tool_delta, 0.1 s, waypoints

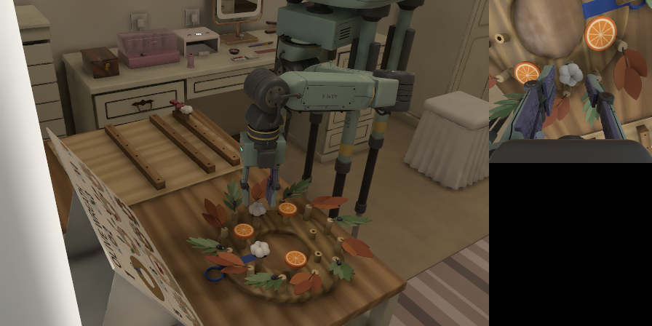R 60 566 784, 1 100 0, -98 1 -19, 42. Base. Camera 672, 3 52 85, 100 -5 0

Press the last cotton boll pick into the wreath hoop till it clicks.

R478505467500500500500 B500500500
